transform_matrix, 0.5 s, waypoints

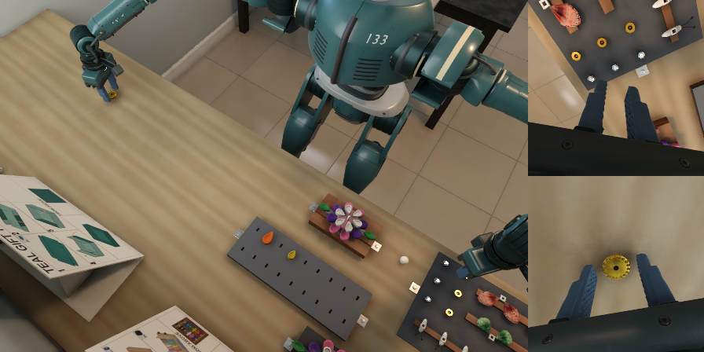R 414 -638 25, 0 0 -100, 93 37 0, 46. L 359 480 154, 1 -1 -100, 78 -63 1, 22. Base. Camera 806 255 962, -40 -29 -87, -59 81 1
right matrix: -0.371 0.929 0.001 0.414 0.929 0.371 0.004 -0.638 0.004 0.003 -1.000 0.025; gripper: 0.046
left matrix: 0.632 0.775 0.007 0.359 0.775 -0.632 -0.006 0.480 0.000 0.009 -1.000 0.154; gripper: 0.022
base: 0.000 0.000 0.000

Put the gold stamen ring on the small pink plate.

right matrix: -0.371 0.929 0.002 0.414 0.929 0.371 0.004 -0.638 0.003 0.003 -1.000 0.023; gripper: 0.026
left matrix: 0.632 0.775 0.008 0.359 0.775 -0.632 -0.006 0.480 0.001 0.009 -1.000 0.154
